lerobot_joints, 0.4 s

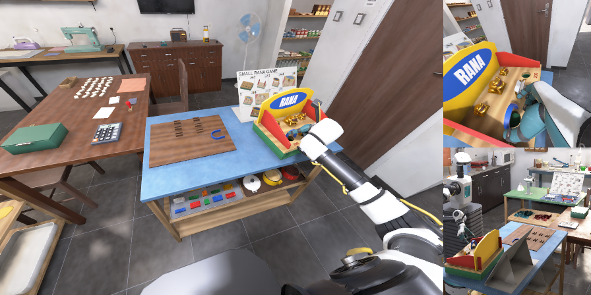R joints 5 62 106 21 -66 122, 528 -548 932, 69 16 -71, 12 -99 -11, 50, tips 15 2 124, 15 91 125, 6 43 74, -10 40 66, -21 39 59. Torso joints 276. Base. Head -17 41. Camera 116 -31 1375, 66 -22 -72, -30 -95 2
{"j1.pos": 5.3, "j2.pos": 62.1, "j3.pos": 105.9, "j4.pos": 21.4, "j5.pos": -66.3, "j6.pos": 121.6, "grip.pos": 52, "thumb_x.pos": 14.6, "thumb_y.pos": 2.3, "thumb_z.pos": 124.4, "index_x.pos": 15.1, "index_y.pos": 91.2, "index_z.pos": 125.5, "middle_x.pos": 6.0, "middle_y.pos": 43.4, "middle_z.pos": 73.9, "ring_x.pos": -9.7, "ring_y.pos": 40.5, "ring_z.pos": 66.0, "little_x.pos": -21.2, "little_y.pos": 39.2, "little_z.pos": 59.3, "t1.pos": 275.8, "forward.pos": 0.0, "left.pos": 0.0, "turn_left.pos": 0.0, "pan.pos": -17.3, "tilt.pos": 40.8}

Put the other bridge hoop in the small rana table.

{"j1.pos": 11.3, "j2.pos": 57.5, "j3.pos": 106.7, "j4.pos": 19.6, "j5.pos": -70.1, "j6.pos": 110.7, "grip.pos": 60, "thumb_x.pos": 14.6, "thumb_y.pos": -2.7, "thumb_z.pos": 124.4, "index_x.pos": 15.1, "index_y.pos": 96.2, "index_z.pos": 125.5, "middle_x.pos": 6.0, "middle_y.pos": 43.4, "middle_z.pos": 74.1, "ring_x.pos": -9.7, "ring_y.pos": 40.2, "ring_z.pos": 65.4, "little_x.pos": -20.9, "little_y.pos": 39.2, "little_z.pos": 58.9, "t1.pos": 275.8, "forward.pos": 0.0, "left.pos": -0.2, "turn_left.pos": 0.0, "pan.pos": -17.3, "tilt.pos": 40.8}
